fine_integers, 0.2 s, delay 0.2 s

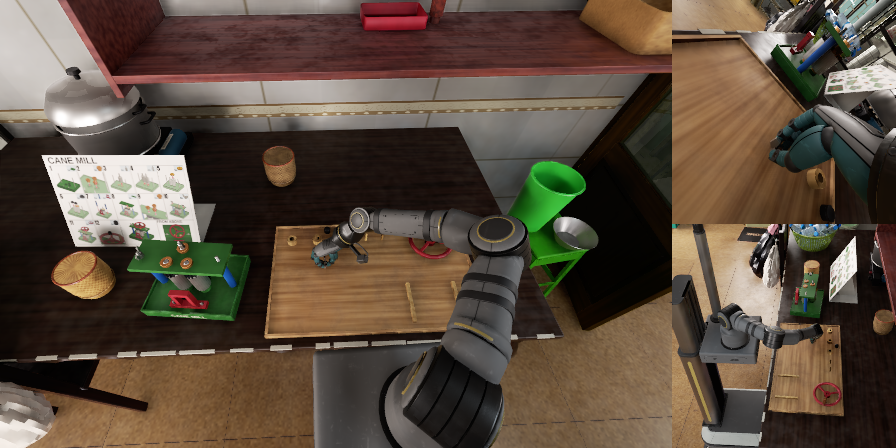R 459 154 781, 0 0 -100, 3 100 0, 7, tips 13 29 104, 19 47 105, 3 51 105. Base. Camera 15 153 1543, 61 -4 -79, -7 -100 0
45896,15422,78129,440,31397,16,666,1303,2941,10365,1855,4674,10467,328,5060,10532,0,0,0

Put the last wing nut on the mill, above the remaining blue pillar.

44675,22907,83623,1952,31333,-21,0,1484,4709,9683,1714,3639,10019,407,4220,10165,-3,4,0
